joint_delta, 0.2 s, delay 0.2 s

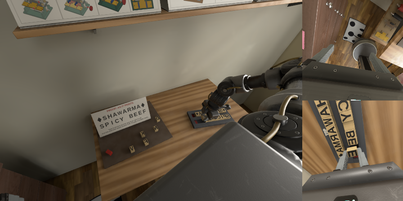R joints 64 87 -107 102 -42 -14 36, 318 -604 64, 13 -6 -99, -90 42 -14, 29. L joints -59 141 26 128 -42 -4 163, 399 345 204, 0 0 -100, 0 -100 0, 110. Torso joints 848. Base. Head -35 47. Camera 115 -46 743, 56 -39 -73, -57 -82 0

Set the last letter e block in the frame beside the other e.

R475486487485537500496490 L500499500501500499500500 B500500500
